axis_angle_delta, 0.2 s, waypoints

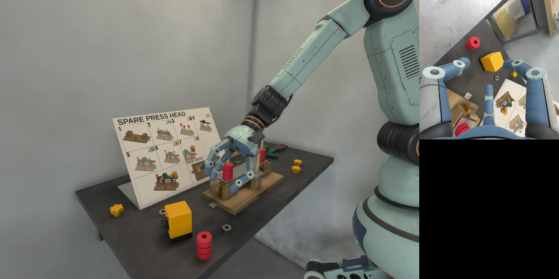R 405 304 153, 30 65 -69, 94 -7 34, 65, tips 0 -47 147, 32 19 147, -33 19 147. Base. Camera 210 729 391, 44 -85 -29, -89 -46 1

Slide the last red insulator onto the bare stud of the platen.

position: -1.5 3.0 -2.0; rotation: -0.14 0.03 0.99 3.5; gripper: 5.5; thumb: 0.0 1.2 0.0; index: -0.2 -0.1 0.0; middle: 0.2 -0.1 0.0
base: 0.0 0.0 0.0
